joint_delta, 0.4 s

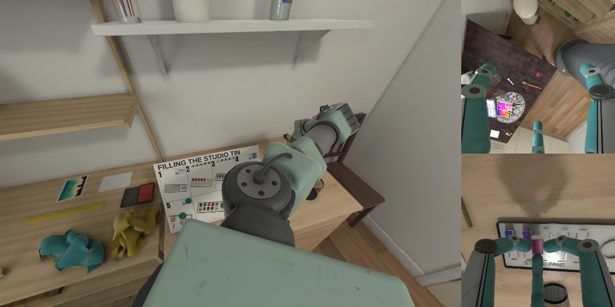R joints 88 122 -137 58 -65 56 -94, -88 -770 52, 10 -3 -99, -99 4 -10, 19, tips 0 -19 133, 15 9 132, -13 7 131. L joints -11 141 10 101 -68 92 -103, 397 389 466, 0 0 -100, 0 -100 0, 142, tips 0 82 147, 71 -41 147, -71 -41 147. Torso joints 441. Base. Head -74 42. Camera 43 -82 684, 20 -71 -67, -96 -27 0

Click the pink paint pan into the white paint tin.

R610507451427444530468485t500507495i495492495m499499500 L501499499500499500500500 B500500500
